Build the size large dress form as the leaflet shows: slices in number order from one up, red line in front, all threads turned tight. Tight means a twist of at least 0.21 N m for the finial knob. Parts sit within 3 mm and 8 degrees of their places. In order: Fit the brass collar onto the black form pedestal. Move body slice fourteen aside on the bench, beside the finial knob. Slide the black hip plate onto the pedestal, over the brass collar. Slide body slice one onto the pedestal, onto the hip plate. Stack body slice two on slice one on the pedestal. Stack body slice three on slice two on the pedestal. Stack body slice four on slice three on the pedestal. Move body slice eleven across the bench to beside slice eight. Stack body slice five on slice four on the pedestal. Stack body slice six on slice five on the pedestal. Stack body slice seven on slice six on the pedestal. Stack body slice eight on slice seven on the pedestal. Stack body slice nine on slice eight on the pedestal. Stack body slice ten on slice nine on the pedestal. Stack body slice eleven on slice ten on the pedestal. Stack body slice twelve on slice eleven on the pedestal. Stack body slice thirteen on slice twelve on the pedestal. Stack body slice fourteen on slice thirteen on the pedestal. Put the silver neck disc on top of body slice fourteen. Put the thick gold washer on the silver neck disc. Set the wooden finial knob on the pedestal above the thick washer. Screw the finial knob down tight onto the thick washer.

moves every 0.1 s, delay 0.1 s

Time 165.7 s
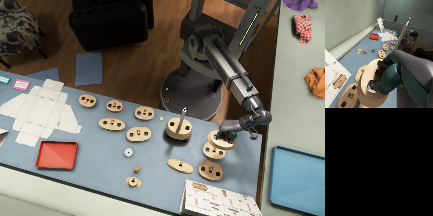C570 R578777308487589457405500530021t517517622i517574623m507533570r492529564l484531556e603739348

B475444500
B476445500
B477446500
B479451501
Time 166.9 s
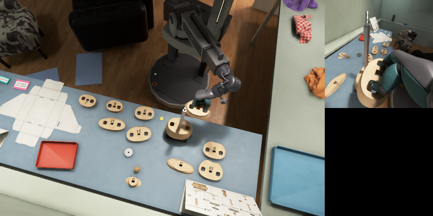C570 R551777347487589457405500530021t517517622i517574623m507533570r492529564l484531556e575739387

hold
hold
R498499500
R495493501
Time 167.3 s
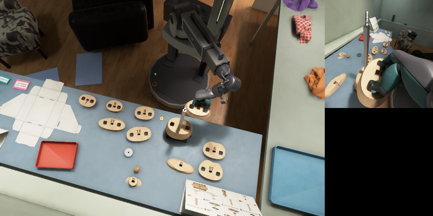C570 R551777348487589457405500530021t517517622i517574623m507533570r492529564l484531556e575739387

R491485503
R485475507500499500500
R481466511501498500500
R478460512501497500500
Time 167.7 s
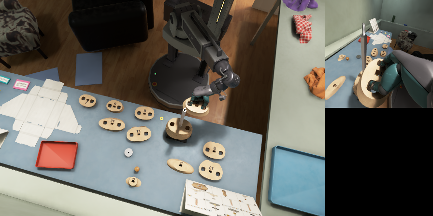C570 R546768350487589457404500529021t517517622i517574623m507533570r492529564l484531556e572734389

R476458511501497500500
R475461507501497500500t504532490
R476465503501497500500
R482474499
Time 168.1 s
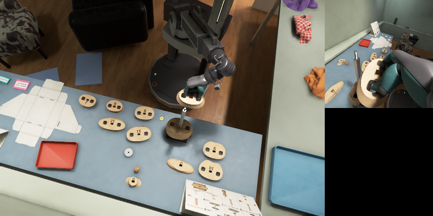C570 R537751354490590458403500524021t518517622i517574623m507533570r492529564l484531556e564719394

R489483496500499500500
R494490496
R497496498
hold
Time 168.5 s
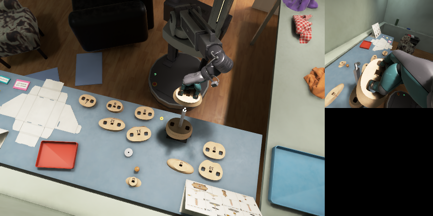C570 R533744353491590458403501523021t519517622i517574623m507533570r492529564l484531556e559712393

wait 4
R498500500
R497500500
hold
hold
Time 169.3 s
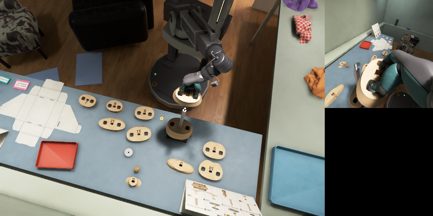C570 R533744353491590458403500523021t519517622i517574623m507533570r492529564l484531556e559712393

hold
R499491500
R499482499500500501500
R497475495
R496474488
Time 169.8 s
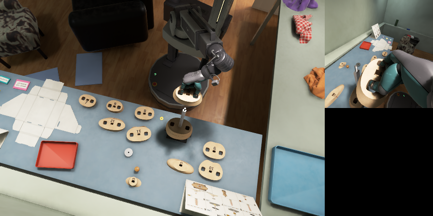C570 R533741353490590458403500523021t519517622i517574623m507533570r492529564l484531556e560709393

R494481478499500501500
R492492470
R491499468
R492502471
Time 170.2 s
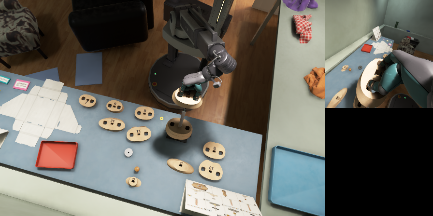C570 R531733345489590457403499523021t519517622i517574623m507533570r492529564l484531556e559702384

R494506481
R497508491
R498510497t501532490
R499512499
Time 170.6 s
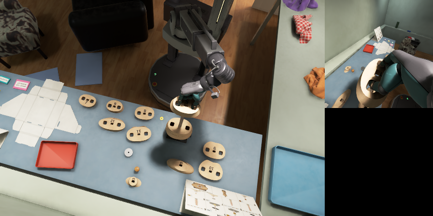C570 R529735336489590457403499523021t519517622i517574623m507533570r492529564l484531556e557704376

R498516500
R498517500
R498512500
R499505500
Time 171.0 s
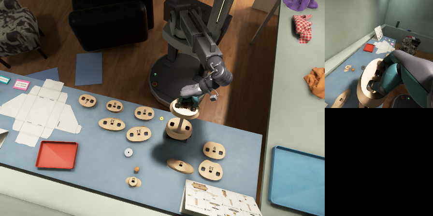C570 R529742336489590457403499523021t517517622i517574623m507533570r492529564l484531556e557709377

R499501500
hold
hold
R499502500
R499504500500501500500
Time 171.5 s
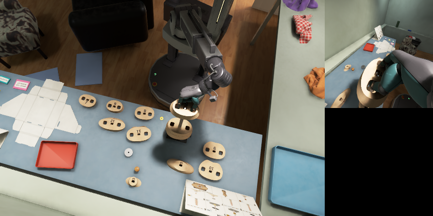C570 R529743336489590457403499523021t517517622i517574623m507533570r492529564l484531556e557711377

R499506499
R499506499
R499504500
hold
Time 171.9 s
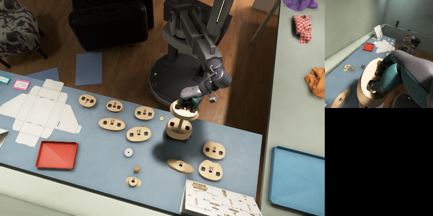C570 R529745336488589457403499524021t517517622i517574623m507533570r492529564l484531556e558713377

hold
hold
R499508500
R499518500
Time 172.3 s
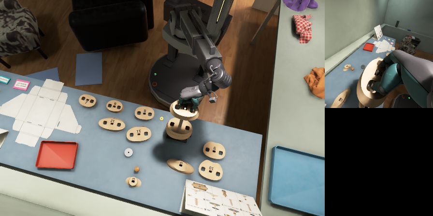C570 R529746336488589457403499524021t517518622i517574623m507533570r492529564l484531556e558713377

R499532499
R499542500
R499549500
R499553500
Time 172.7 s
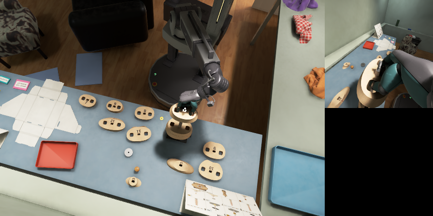C570 R529759336488590457403499524021t517518622i517575623m507533570r492529564l484531556e558724377

R499555500
R499554500
R499555500
R499554500
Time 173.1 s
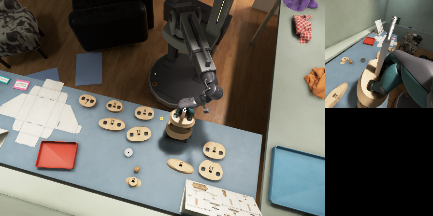C570 R529782336488589457403498524021t517518622i517575623m507533570r492529564l484531556e557743378

R499553500
R499551500
R499541500
R499532500
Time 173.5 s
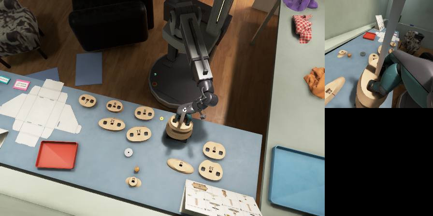C570 R529805336488589457403498524021t517518622i517574623m507533570r492529564l484531556e557762379

R499522500
R499515500t502524494i501475495r500500499
R499508500t501508499i500491499
R499503500t500499500i501500500r499500500l500500499
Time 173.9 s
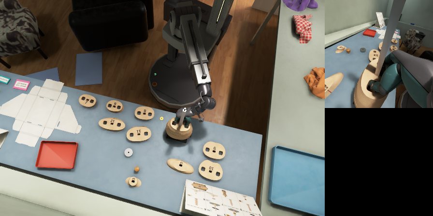C570 R529816336488589457403499524021t517517622i516574623m507533570r492529564l484531556e557771379

Ri502501500r500500499l500500499
Rr500500499l500500501
Rt500499500i500501500l500500501
Rt500497500i500502500
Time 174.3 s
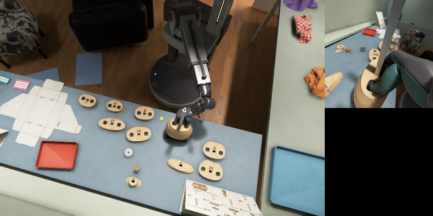C570 R529816336488590457403499524025t518515622i517577623m507533570r492529564l483531555e557772379

Rt499494500i499507500m500500505r500500503l500500502
Rt498495500m499501510l500500509
Rt498498500i499504500m499501511r499501509l500500507
Rt497499500i499500500m499503510l499501510
